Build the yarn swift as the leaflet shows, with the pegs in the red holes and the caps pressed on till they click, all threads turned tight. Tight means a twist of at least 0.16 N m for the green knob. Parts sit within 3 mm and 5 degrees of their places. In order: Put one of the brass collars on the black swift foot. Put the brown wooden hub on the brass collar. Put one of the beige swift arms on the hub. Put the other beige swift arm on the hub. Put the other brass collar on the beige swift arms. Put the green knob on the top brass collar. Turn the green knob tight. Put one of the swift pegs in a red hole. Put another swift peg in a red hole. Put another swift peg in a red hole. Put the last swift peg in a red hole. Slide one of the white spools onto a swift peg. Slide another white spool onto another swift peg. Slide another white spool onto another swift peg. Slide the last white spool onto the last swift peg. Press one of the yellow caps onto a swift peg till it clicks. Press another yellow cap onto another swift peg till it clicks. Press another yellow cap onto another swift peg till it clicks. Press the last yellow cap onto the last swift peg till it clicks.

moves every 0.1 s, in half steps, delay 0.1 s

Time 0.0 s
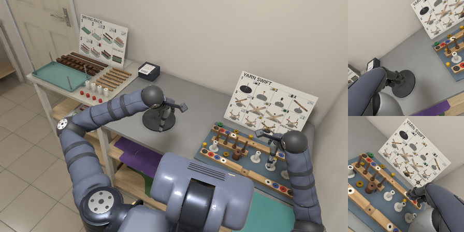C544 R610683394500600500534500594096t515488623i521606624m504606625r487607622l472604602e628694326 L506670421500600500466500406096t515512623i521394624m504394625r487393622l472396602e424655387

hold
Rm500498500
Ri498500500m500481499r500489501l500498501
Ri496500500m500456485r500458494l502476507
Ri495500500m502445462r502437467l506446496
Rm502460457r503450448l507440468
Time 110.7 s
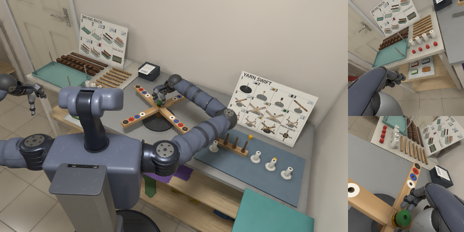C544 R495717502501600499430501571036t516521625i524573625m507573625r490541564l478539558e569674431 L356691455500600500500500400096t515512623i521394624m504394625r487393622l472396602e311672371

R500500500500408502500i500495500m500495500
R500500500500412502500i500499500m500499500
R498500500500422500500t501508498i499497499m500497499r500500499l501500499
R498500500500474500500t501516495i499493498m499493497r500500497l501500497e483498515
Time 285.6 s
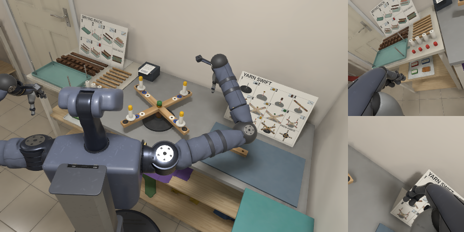C544 R568678493500600500550500587070t515504624i523589625m506589625r490540566l478539559e583667406 L356691455500600500500500400096t515512623i521394624m504394625r487393622l472396602e311672370

R510504488
hold
hold
hold
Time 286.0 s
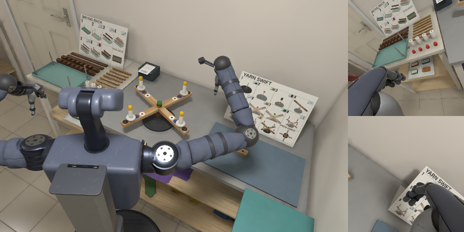C544 R570678491500600500550500587070t515504624i523589625m506589625r490540566l478539559e584668403 L356691455500600500500500400096t515512623i521394624m504394625r487393622l472396602e311672370

hold
hold
hold
hold
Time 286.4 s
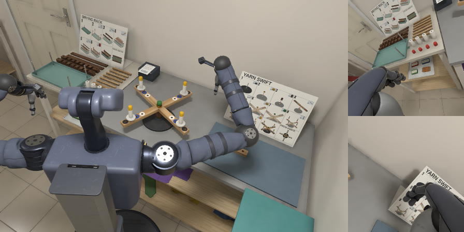C544 R570678491500600500550500587070t515504624i523589625m506589625r490540566l478539559e584668403 L356691455500600500500500400096t515512623i521394624m504394625r487393622l472396602e311672370

hold
hold
hold
hold
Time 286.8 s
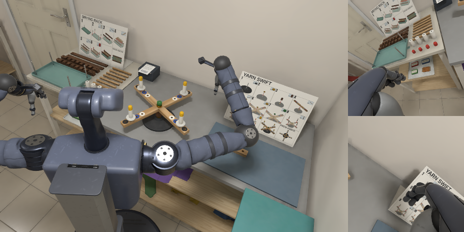C544 R570678491500600500549500587070t515504624i523589625m506589625r490540566l478539559e584668403 L356691455500600500500500400096t515512623i521394624m504394625r487393622l472396602e311672370

done
